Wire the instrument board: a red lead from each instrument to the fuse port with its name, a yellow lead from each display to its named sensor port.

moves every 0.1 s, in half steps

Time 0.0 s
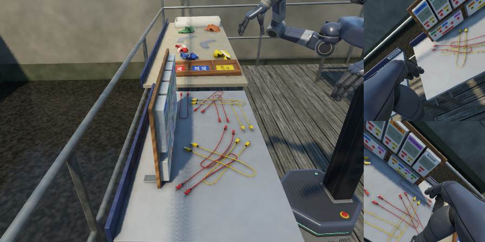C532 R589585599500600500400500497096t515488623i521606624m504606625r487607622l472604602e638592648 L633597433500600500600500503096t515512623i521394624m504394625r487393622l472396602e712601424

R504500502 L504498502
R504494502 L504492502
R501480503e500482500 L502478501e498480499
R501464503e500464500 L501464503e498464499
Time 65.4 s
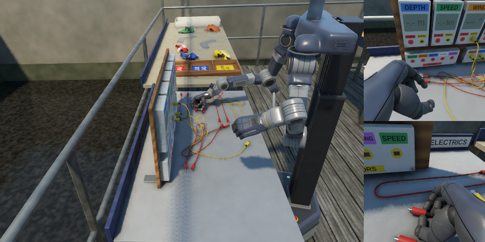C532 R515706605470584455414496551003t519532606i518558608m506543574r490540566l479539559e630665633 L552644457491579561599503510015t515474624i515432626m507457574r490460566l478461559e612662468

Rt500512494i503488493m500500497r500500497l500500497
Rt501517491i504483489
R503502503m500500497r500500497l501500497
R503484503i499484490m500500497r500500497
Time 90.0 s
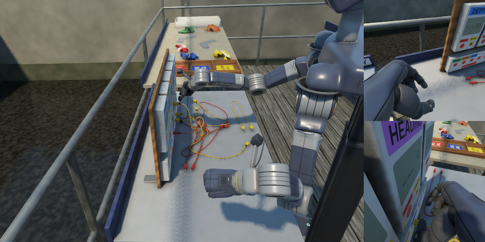C532 R490657557447585508510496599017t517524606i517570608m507543574r490540565l478539558e588636544 L521644388504579562599503489015t515474624i515432626m507457574r490460566l478461559e582662386

Rt500501500i500499500
R506486501l501500501
R513472499
R529458499
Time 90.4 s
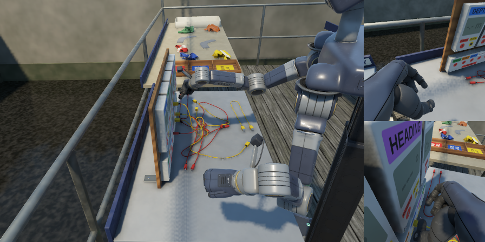C532 R491654556447585508510496599016t517525606i517569608m507543574r490540566l479539559e588636545 L520644388504579562599503489015t515474624i515432626m507457574r490460566l478461559e582662386

R548454499
R561458500
R564468499
R548482499
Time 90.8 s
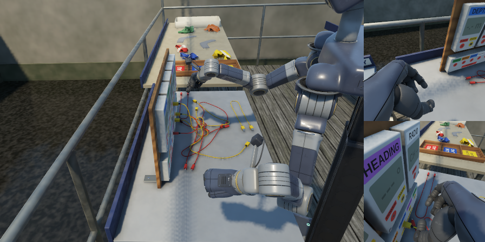C532 R502645556447584508510496599016t517525606i517569608m507543574r490540566l479539559e592639548 L521644388504579562599503489015t515474624i515432626m507457574r490460566l478461559e582662386

R524494499
R506498501
hold
hold
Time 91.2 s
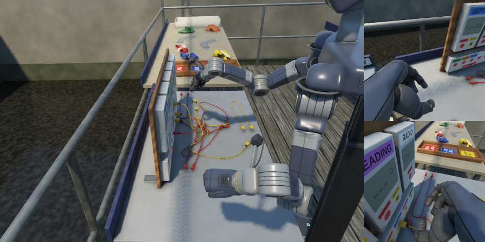C532 R505644556447585508510496599016t517525606i517569608m507543574r490540566l479539559e594640549 L520644388504579562599503489015t515474624i515432626m507457574r490460566l478461559e582662386

Rt504502501i500503502m500500501
Rt525515503i499521508m499503517r500499505l500500502
Rt543533496i501549505m497528545r499509534l500499514
Rt543550482i504558494m497579543r494551553l492521540
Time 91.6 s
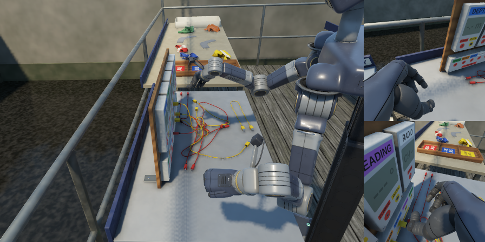C532 R505644556447585508510496599016t543539610i516593617m505547597r489539578l479538564e594640549 L521644388504579562599503489015t515474624i515432626m507457574r490460566l478461559e582662386

Rt522557470i508549481m499599513r493595530l483563537
Rt496549469i509525485m501579481r494587500l478580509
Rt487529480i506511491r498548482l487559486
Rt491510492i502499501m500510490r500514490l498519489
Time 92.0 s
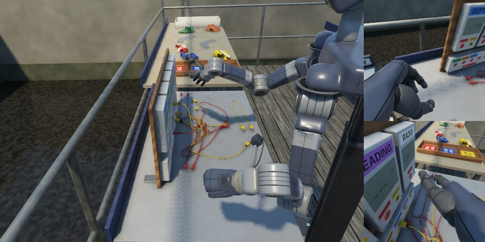C532 R505644556447585508510496599030t562601574i526642599m504650606r483636606l458615593e594640549 L521644388504579562599503489015t515474624i515432626m507457574r490460566l478461559e582662386

Rt497494506i494477519m499481513r501494504l501504496
Rt495478514i491446529m499433521r502454517l503481511
Rt484465514i492419521m501402489r505413496l511441508
Rt471457503i497435508m503420454r506417457l517425480
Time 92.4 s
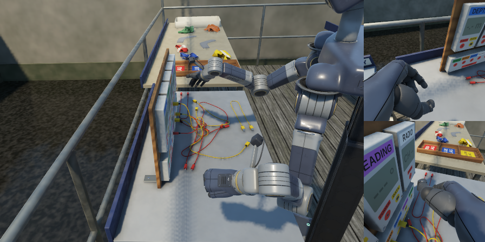C532 R505644556447585508510496599000t551583587i516589628m505581622r485586620l464592603e594640549 L521644388504579562599503489015t515474624i515432626m507457574r490460566l478461559e582662386

Rt472464494r505454451l513447459
Rt482477495m500491479r502489470l509482464
Rt492490497i500496499m501499494
Rt495497497i500496499r500500494l501500495
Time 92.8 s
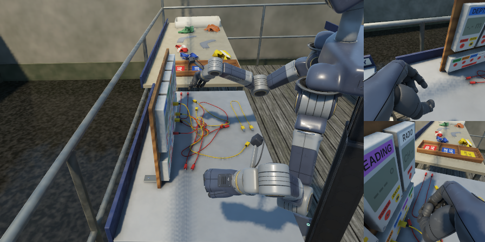C532 R505644556447585508510496599000t525546583i517553626m506544577r490540571l477539562e594640549 L521644388504579562599503489015t515474624i515432626m507457574r490460566l478461559e582662386

R505500504501496498500t497498498i500496499
R506502507502488496500t497498499
R508502512502480494500t499499499i500498499e517502522
R509504519503474493500e523502527
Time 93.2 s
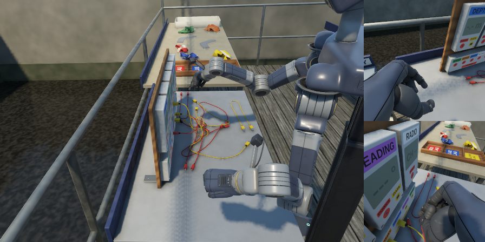C532 R506645557449586505501495600000t521544581i517548625m506544575r490540566l478539560e596641551 L520644388504579562599503489015t515474624i515432626m507457574r490460566l478461559e582662386

R508504521506470492500t500500499
R508508521507468490500i500499500
R510510522507468490500i500498500
R511512520508466491500i500499500
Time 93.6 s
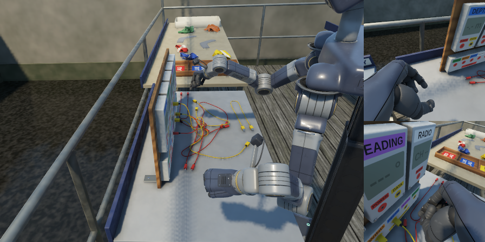C532 R507647561456590498477491597000t521544581i517547624m506544575r490540566l478539560e602642557 L521644388504579562599503489015t515474624i515432626m507457574r490460566l478461559e582662386

R509514519508466492500i500501500
R508516521508468492500
R510518522509468493500
R511520520509468493500i500502501e534504521
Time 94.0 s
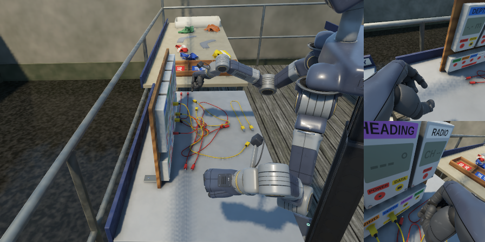C532 R509651565463593493453487587000t521544580i518546624m506544575r490540566l478539560e609644560 L521644388504579562599503489015t515474624i515432626m507457574r490460566l478461559e582662386

R509520519511468494500i500502501
R509520519511468496500
R509522519511468496500
R509522519511468496500
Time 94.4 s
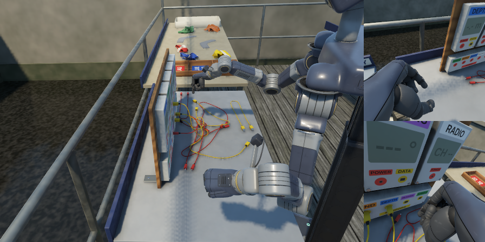C532 R511656569468595493433483572000t521544580i518548625m506544575r490540566l478539560e616645564 L521644388504579562599503489015t515474624i515432626m507457574r490460566l478461559e582662386

R509526519511468496500
R511532520512468498500
R511538520512468498500
R512546518512468498500e531506509
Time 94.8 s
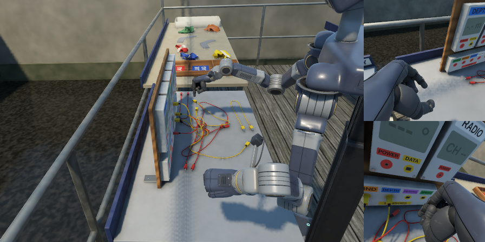C532 R512663574473596494417480552000t521544580i518548625m506544575r490540566l478539560e622647566 L521644388504579562599503489015t515474624i515432626m507457574r490460566l478461559e582662386

R510554517513468501500e530506506
R510562517513468501500
R509568510511470500500
R506574501510474502500
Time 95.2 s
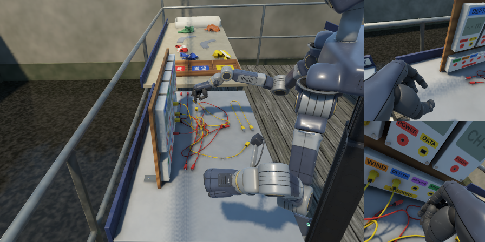C532 R514676577474596496407476529000t521544580i518548625m506544575r490540566l478539560e628649566 L521644388504579561599503489015t515474624i515432626m507457574r490460566l478461559e582662386

R502568490507482503500
R500552480504492502500
R500532480
hold
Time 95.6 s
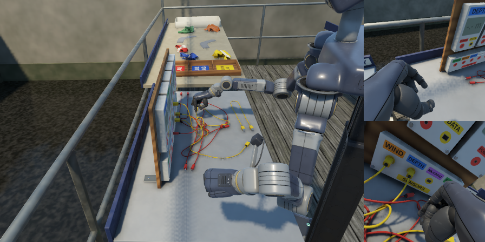C532 R514688574473596497405474520000t521544580i518548625m506544575r490540566l478539560e630652563 L521644388504579561599503489015t515474624i515432626m507457574r490460566l478461559e582662386

R501500498
hold
hold
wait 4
R490520498
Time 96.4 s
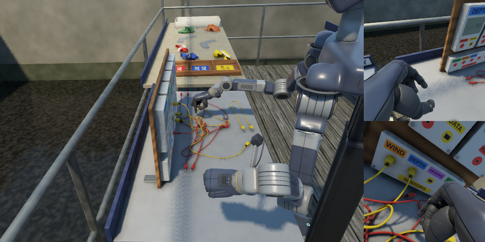C532 R514689574473596497406474521000t521544580i518548625m506544575r490540566l478539560e630652563 L521644388504579562599503489015t515474624i515432626m507457574r490460566l478461559e582662386

R480540496e478494499
R484548497
R491544501
R498536499
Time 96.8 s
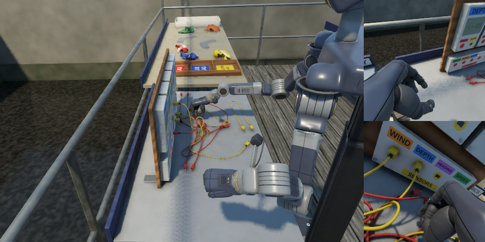C532 R510698573473596497405475520000t521544580i518548625m506544575r490540566l478539560e626652562 L520644388504579561599503489015t515474624i515432626m507457574r490460566l478461559e582662386

R503524499
R503512499
hold
hold
